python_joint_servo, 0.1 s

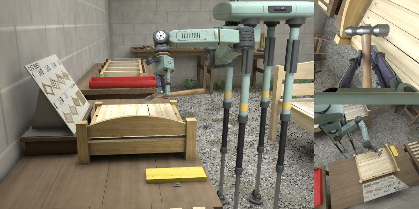R joints -100 110 86 106 -78 -93 140, 561 461 209, -2 53 -85, 56 -70 -45, 23. Torso joints 595. Base. Camera 685 1658 489, -7 -96 -26, -100 8 -1
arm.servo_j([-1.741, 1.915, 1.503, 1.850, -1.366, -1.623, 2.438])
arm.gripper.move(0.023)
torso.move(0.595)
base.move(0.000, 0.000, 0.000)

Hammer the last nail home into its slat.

arm.servo_j([-1.742, 1.893, 1.458, 1.867, -1.451, -1.667, 2.189])
arm.gripper.move(0.000)
